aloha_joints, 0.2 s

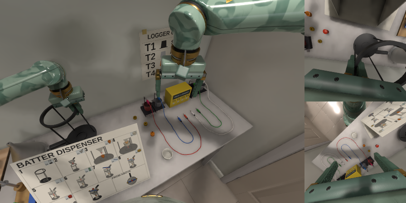R joints 116 26 -104 105 -99 98 -135, 403 -82 1258, 0 0 -100, 0 100 0, 110. L joints 70 58 -74 96 113 -105 -89, 458 334 1092, 0 -3 -100, -35 94 -3, 7. Torso joints 501. Base. Head 0 47. Camera 104 0 1538, 68 0 -73, -1 -100 0
[1.214, 1.006, -1.299, 1.677, 1.966, -1.837, -1.557, 0.07, 2.030, 0.448, -1.822, 1.826, -1.731, 1.713, -2.363, 1.00, 0.501, 0.000, 0.000, 0.000, -0.005, 0.821]

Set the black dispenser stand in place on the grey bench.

[1.243, 0.993, -1.324, 1.663, 1.972, -1.863, -1.393, 0.00, 2.030, 0.451, -1.822, 1.829, -1.731, 1.712, -2.362, 1.00, 0.501, 0.000, 0.000, 0.000, -0.005, 0.821]
